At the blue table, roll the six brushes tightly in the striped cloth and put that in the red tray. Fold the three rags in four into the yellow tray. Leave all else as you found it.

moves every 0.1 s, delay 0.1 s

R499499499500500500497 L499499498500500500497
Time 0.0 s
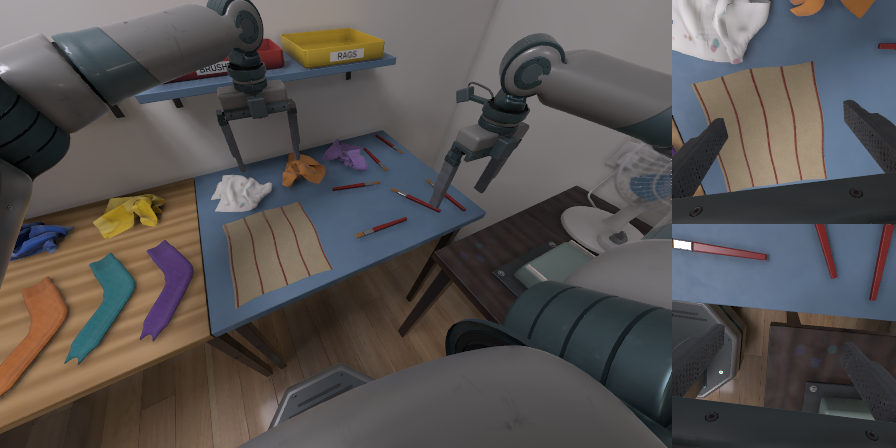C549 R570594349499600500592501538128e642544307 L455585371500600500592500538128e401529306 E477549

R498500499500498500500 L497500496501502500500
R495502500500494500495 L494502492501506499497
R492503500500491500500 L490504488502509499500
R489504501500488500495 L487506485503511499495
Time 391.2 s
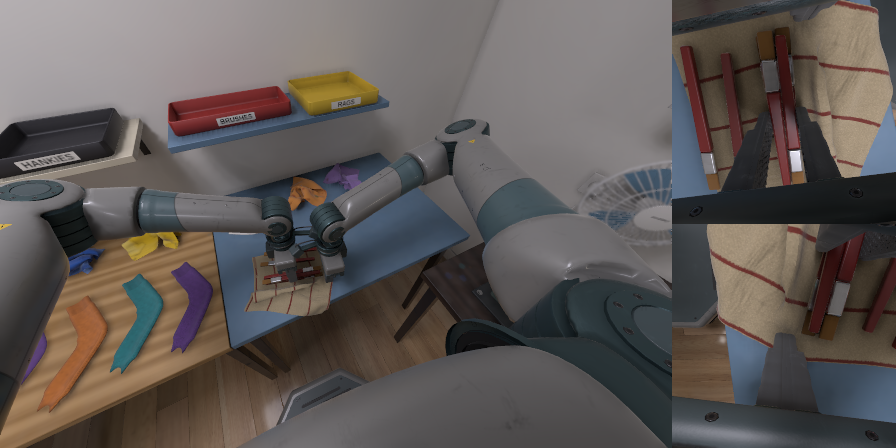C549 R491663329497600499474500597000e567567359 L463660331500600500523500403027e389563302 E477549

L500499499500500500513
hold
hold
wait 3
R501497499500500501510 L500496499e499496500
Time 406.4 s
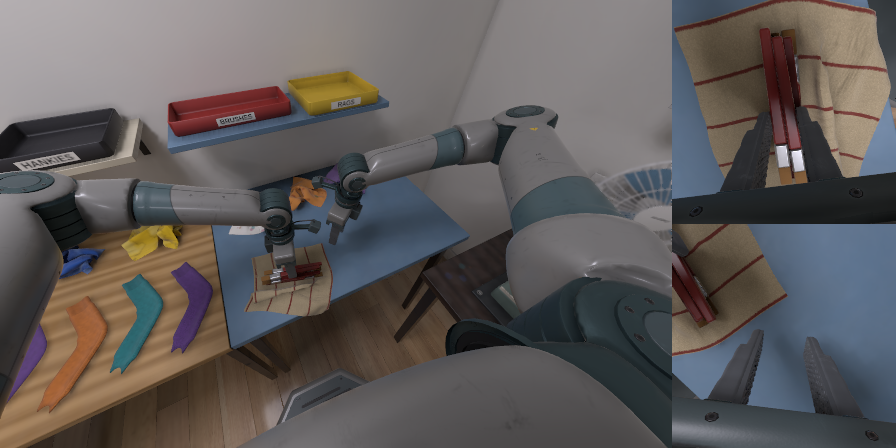C549 R497646359484598508542500591045e589558354 L463655332500600500522500402028e389560302 E477549

hold
L500499498
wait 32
L500500499
L500501499
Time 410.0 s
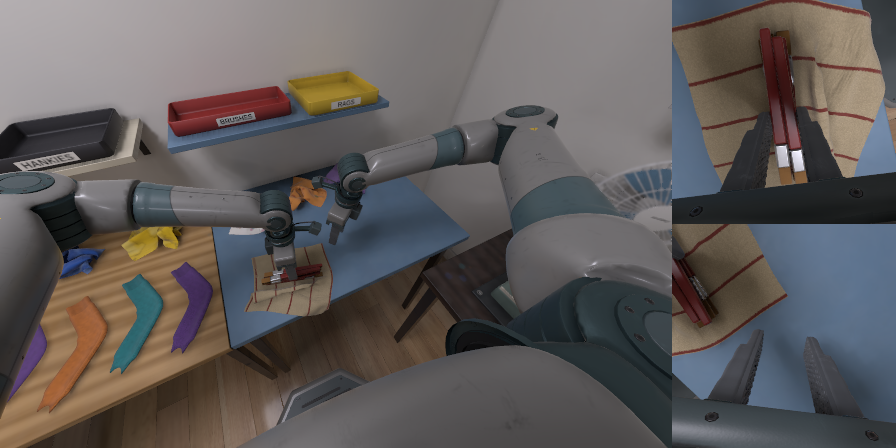C549 R497646359484598508542500591045e589558354 L463656331500600500522500402028e389560302 E477549

L500502499
L499503498
L499503498
hold
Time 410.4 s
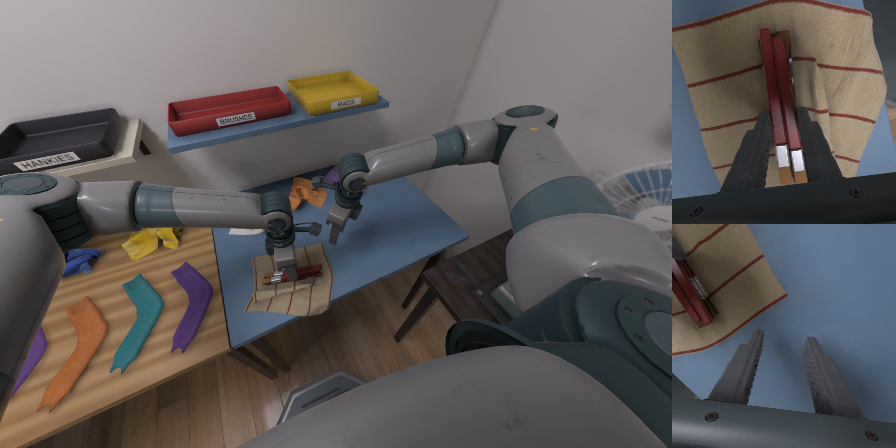C549 R497646359484598508542500591045e589558354 L463657331500600500522500402028e389560302 E477549

hold
L500500499
hold
hold
hold
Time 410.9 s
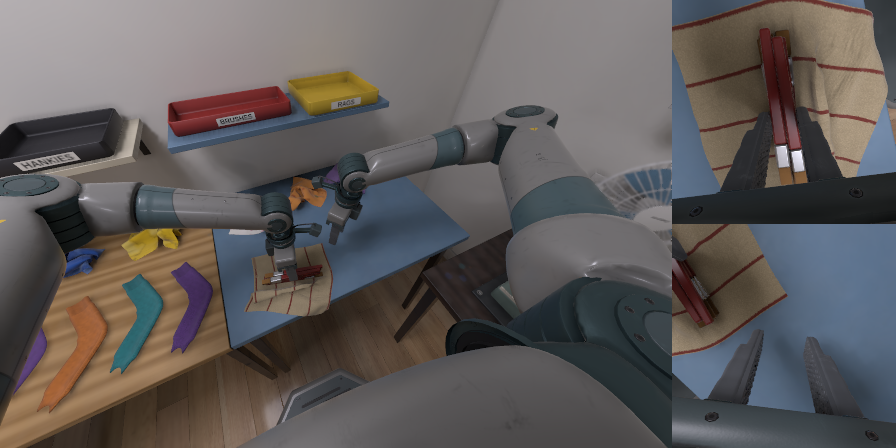C549 R497646359484598508542500591045e589558354 L463657331500600500522500402028e389561302 E477549

hold
L500499498500500500512
hold
hold
hold
L499500499
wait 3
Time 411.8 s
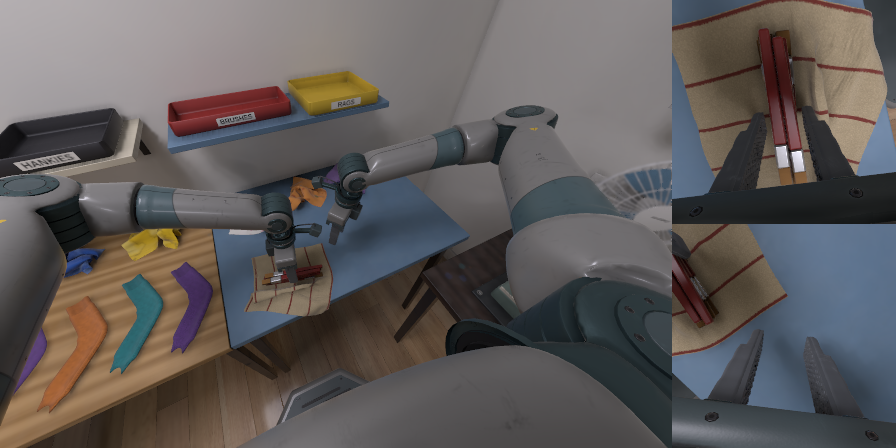C549 R497646359484598508542500591045e589558354 L463657331500600500522500402040e389561302 E477549

R498500499 L500495499
R497500499 L500491499
R495501499500501499500 L500488499
R494501500 L499487499
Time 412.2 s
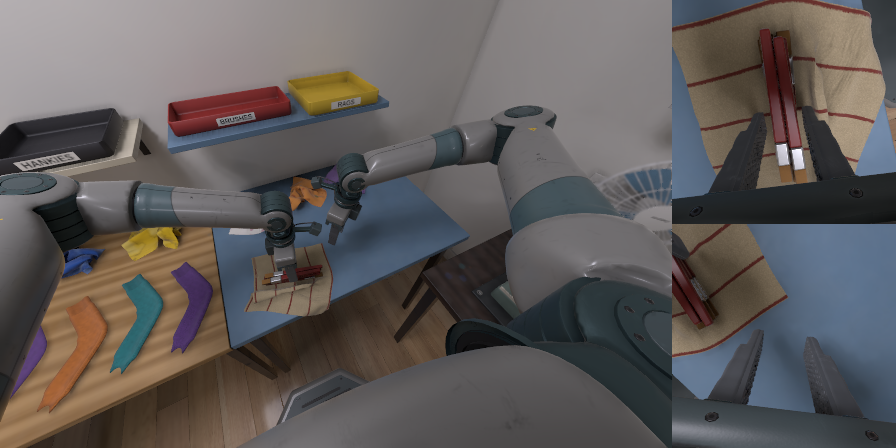C549 R496646359484598508542500591045e589558354 L463656331500600500522500402040e389560302 E477549

R494502500499501499500 L499488499
R494502500499501499500 L499490499
R493502500499501498500 L497495500500498500500
R493502500 L494498501500496500503
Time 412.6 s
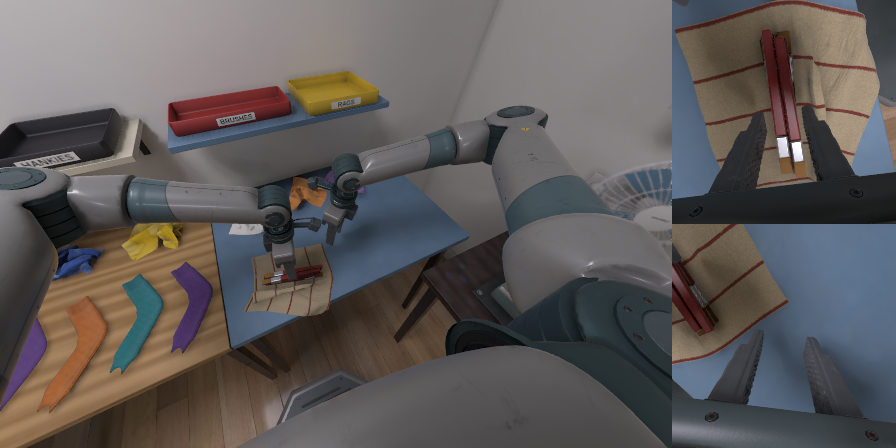C549 R494647359486599507544500590045e586559355 L463652331500600500522500402040e388558302 E477549

R492503500500501498500 L488500504500492500500
R491504500499502498500 L483501506500489500500
R490505499499502497500 L478501508500486500500e486499492
R490506499498502497500 L474502510501483500500
